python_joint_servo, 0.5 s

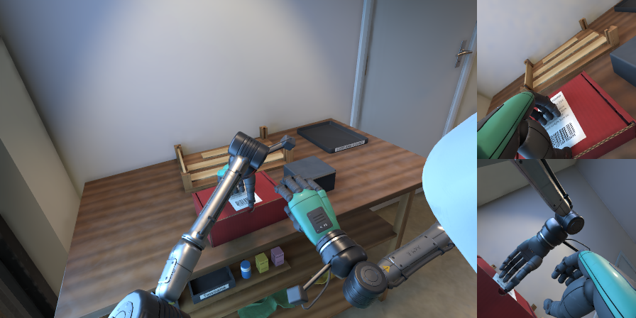R joints 75 33 -95 126 -46 -94 81, 518 -15 141, 93 -9 -36, 37 16 92, 35, tips 15 22 125, 21 72 126, 4 72 125, -12 73 122, -27 74 109. L joints 76 19 -54 88 31 -88 52, 641 36 92, 5 -5 -100, -100 -4 -4, 53, tips 15 -11 124, 21 -78 125, 4 -81 124, -13 -78 122, -27 -80 109. Torso joints 178. Base. Camera 108 218 507, 83 -28 -48, -36 -93 -10
right.servo_j([1.301, 0.579, -1.662, 2.198, -0.798, -1.637, 1.408])
right.gripper.move(0.035)
right.move_thumb(0.015, 0.022, 0.125)
right.move_index(0.021, 0.072, 0.126)
right.move_middle(0.004, 0.072, 0.125)
right.move_ring(-0.012, 0.073, 0.122)
right.move_little(-0.027, 0.074, 0.109)
left.servo_j([1.324, 0.329, -0.935, 1.540, 0.543, -1.537, 0.915])
left.gripper.move(0.053)
left.move_thumb(0.015, -0.011, 0.124)
left.move_index(0.021, -0.078, 0.125)
left.move_middle(0.004, -0.081, 0.124)
left.move_ring(-0.013, -0.078, 0.122)
left.move_little(-0.027, -0.080, 0.109)
torso.move(0.178)
base.move(0.000, 0.000, 0.000)

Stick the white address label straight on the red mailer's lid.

right.servo_j([1.301, 0.579, -1.662, 2.201, -0.799, -1.639, 1.407])
right.move_middle(0.004, 0.072, 0.126)
right.move_little(-0.027, 0.075, 0.109)
left.servo_j([1.369, 0.332, -0.897, 1.552, 0.581, -1.598, 0.888])
left.gripper.move(0.069)
left.move_thumb(0.015, -0.006, 0.124)
left.move_index(0.021, -0.088, 0.125)
left.move_middle(0.004, -0.094, 0.126)
left.move_ring(-0.013, -0.088, 0.122)
left.move_little(-0.027, -0.090, 0.109)
